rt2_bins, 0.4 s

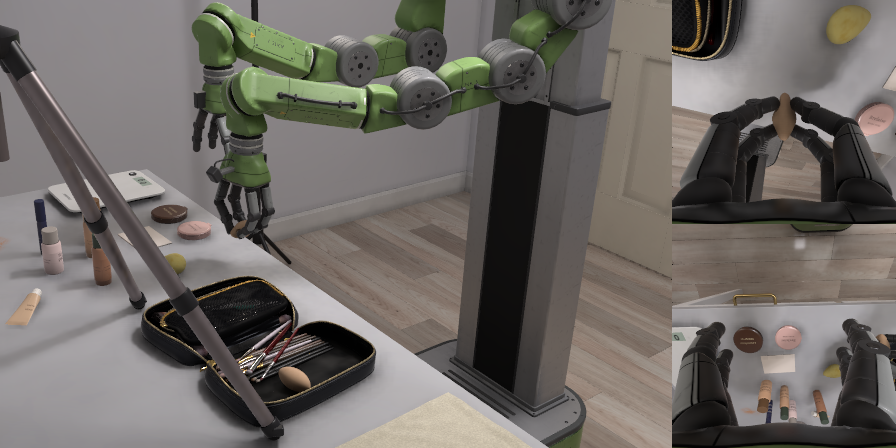R 547 -250 906, 0 0 -100, 0 100 0, 126, tips 18 -74 147, 18 74 147, -18 74 147, -18 -74 147. L 610 -57 831, 5 -2 -100, 27 -96 4, 10, tips 18 13 146, 18 -13 145, -18 -13 146, -18 14 146. Camera 1298 1158 1450, -55 -74 -40, -81 59 2

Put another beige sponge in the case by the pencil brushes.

0 128 128 128 128 128 128 0 128 128 128 128 128 128 128 128 128 128 128 128 136 163 139 125 126 154 255 128 128 128 128 129 128 128 129 129 128 127 129
